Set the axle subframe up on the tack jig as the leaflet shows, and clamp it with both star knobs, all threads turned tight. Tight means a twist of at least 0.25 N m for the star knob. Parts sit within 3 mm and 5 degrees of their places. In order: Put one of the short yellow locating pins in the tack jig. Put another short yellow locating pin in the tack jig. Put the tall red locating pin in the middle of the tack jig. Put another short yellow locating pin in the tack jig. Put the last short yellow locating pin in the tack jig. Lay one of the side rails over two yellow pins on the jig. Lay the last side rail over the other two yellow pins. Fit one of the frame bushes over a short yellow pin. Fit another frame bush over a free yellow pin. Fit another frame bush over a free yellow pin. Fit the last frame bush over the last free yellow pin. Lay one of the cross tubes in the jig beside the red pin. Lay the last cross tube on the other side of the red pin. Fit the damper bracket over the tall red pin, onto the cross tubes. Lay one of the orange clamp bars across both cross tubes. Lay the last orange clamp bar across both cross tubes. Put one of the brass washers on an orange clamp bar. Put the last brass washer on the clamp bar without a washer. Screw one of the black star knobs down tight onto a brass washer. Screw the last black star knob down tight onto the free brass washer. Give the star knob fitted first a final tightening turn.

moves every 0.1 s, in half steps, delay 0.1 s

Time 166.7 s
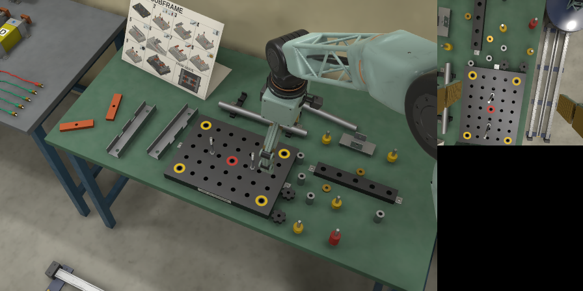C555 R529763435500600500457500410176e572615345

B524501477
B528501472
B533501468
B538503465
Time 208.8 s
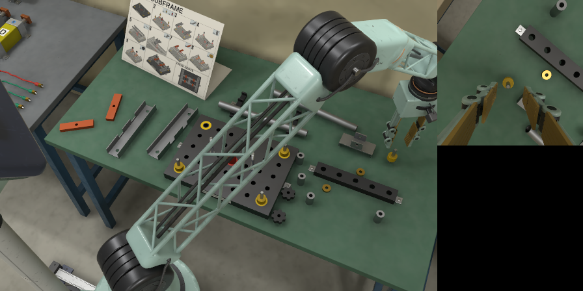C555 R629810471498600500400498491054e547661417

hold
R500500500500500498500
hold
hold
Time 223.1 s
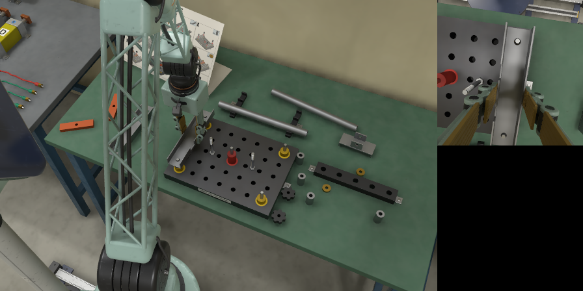C555 R461817485500600500409500542049e453625435

R500526500
R500518500
R500508500
hold
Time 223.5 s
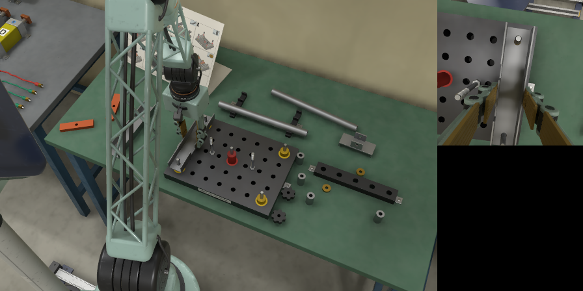C555 R461823485500600500409500542049e454629441

R500500500
hold
hold
R500504500500500500512
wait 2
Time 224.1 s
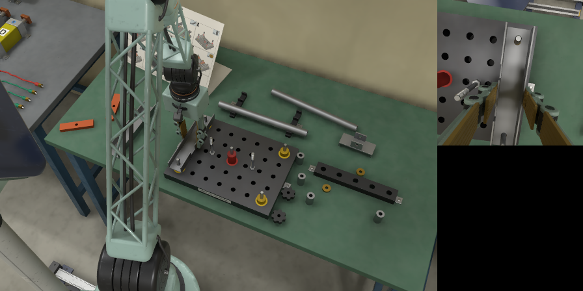C555 R461823485500600500409500542051e454629441

hold
hold
hold
R500478500
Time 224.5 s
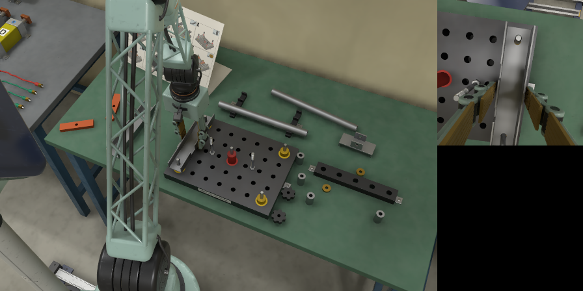C555 R461823485500600500409500542061e454629441

R498456500
R484432505
R465428514500500500513
R436448527498502500500
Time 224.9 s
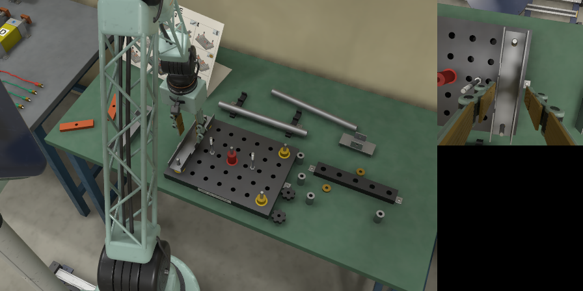C555 R459813486500600501409500542061e452624434

R412476536
R399496543
R395498541500502502500
R395500541
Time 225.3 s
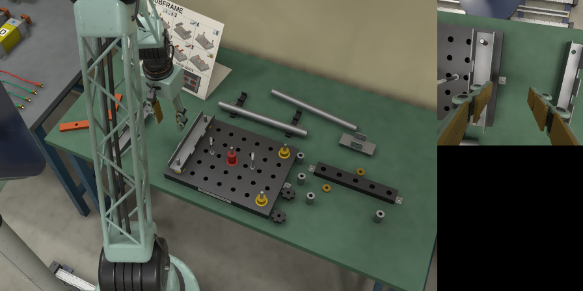C555 R441808494501600499410502543074e441622432

R397504541
R397506541
R399514541500502504500
R404526537
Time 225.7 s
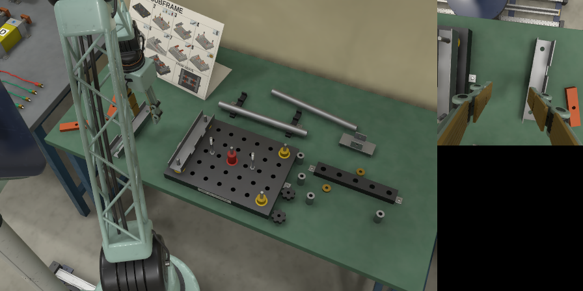C555 R419808502502600499410502544074e429626436

R416538534
R443542522
R471538510
R490524505
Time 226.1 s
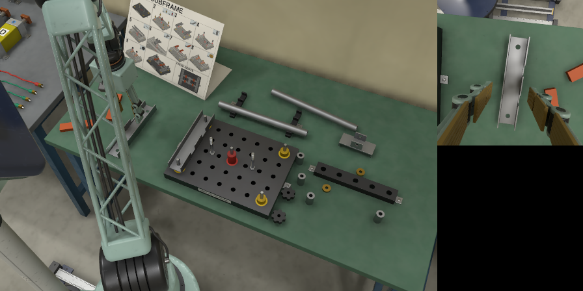C555 R404817508502600499411502545074e417634446

R496510502
hold
hold
R500516500
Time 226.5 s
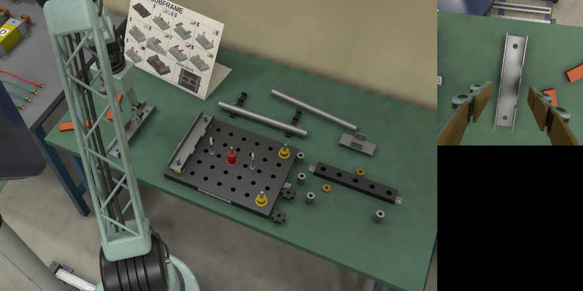C555 R404818508500600499411501545074e418634446

R502534500
R502554500
R502560498
R500552500
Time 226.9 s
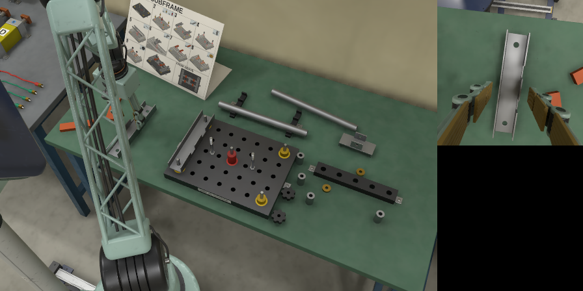C555 R404826508500600499411501545074e417638451

R500540500
R500528498
R500526500
R500514500
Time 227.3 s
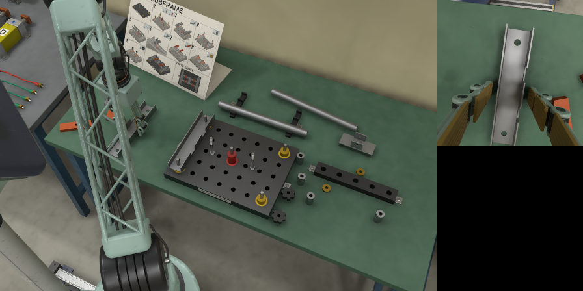C555 R404834508500600499411501545074e416644457

hold
hold
R500500500502502500464
hold
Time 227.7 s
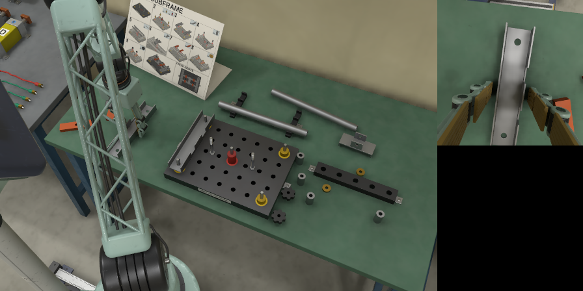C555 R404836508500600500411500546074e415645458

R500500500500500500500
hold
hold
hold
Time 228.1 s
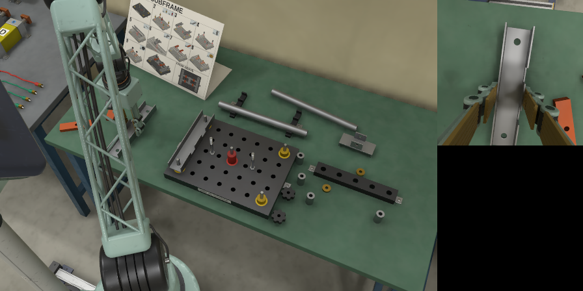C555 R404836508500600500411500546049e415645458

hold
hold
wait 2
R500478500
R504452500
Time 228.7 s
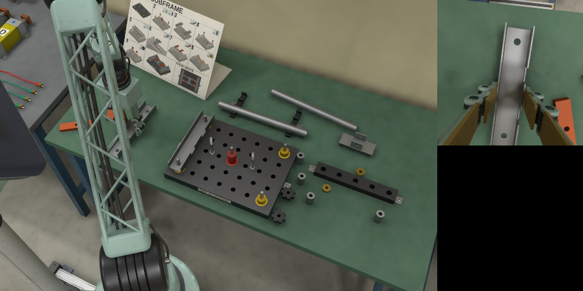C555 R404836508500600500411500545049e415645458

R514420495
R527402488
R545400479
R560408474
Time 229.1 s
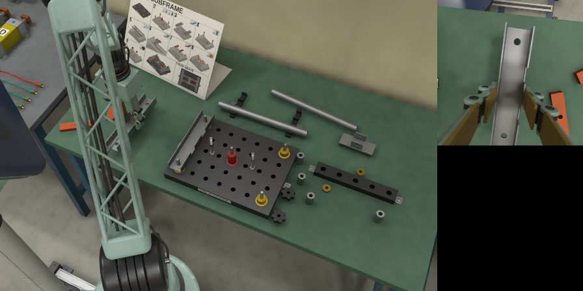C555 R407822507500600500411500546049e419635448

R574426467
R584436462
R593450459498498498500
R599460455
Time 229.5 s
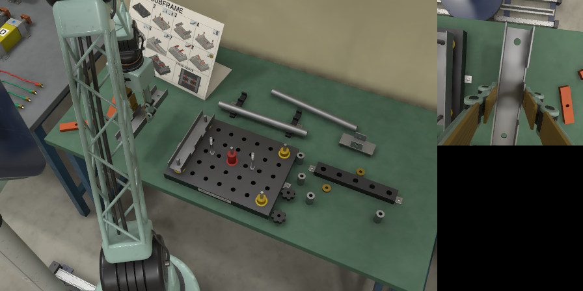C555 R422805501499600501411499546049e430623433

R601470455
R601476455
R601482455
R603486455
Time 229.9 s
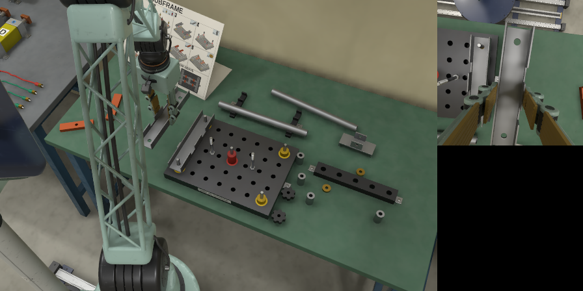C555 R443799491498600501410498545049e442617423

R605492453
R605496455498498496500
R603496453
R603496453
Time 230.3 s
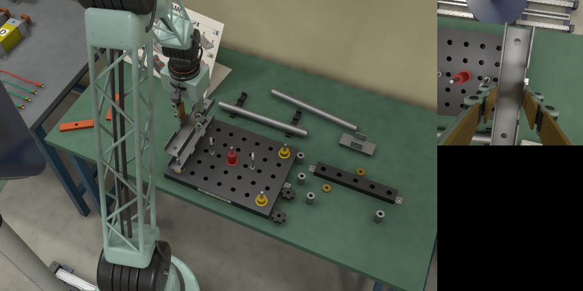C555 R468797481498600501410498544049e456614414

R603498453
R605498453498500494500
R605500453
R603500453
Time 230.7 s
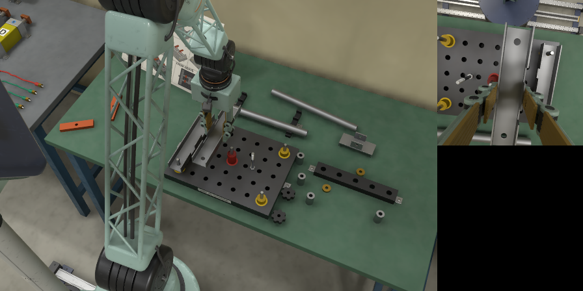C555 R487797472498600501410498543049e465614410

R603502455
R603502455
R603508453
R601518455498498496500
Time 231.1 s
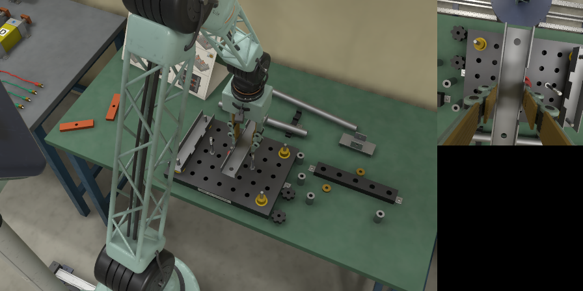C555 R509798462498600501410498543049e476614406

R588538462
R568554469
R539556481
R516544493498500494500
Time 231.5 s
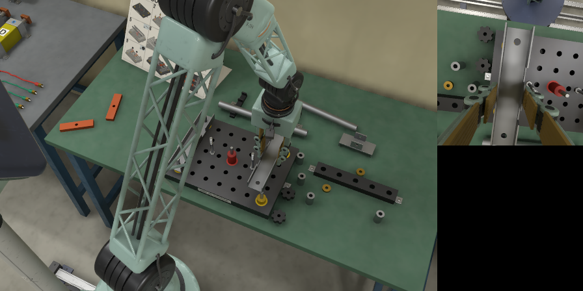C555 R528807454498600501410498543049e493621409

R502524500
hold
hold
R500496500
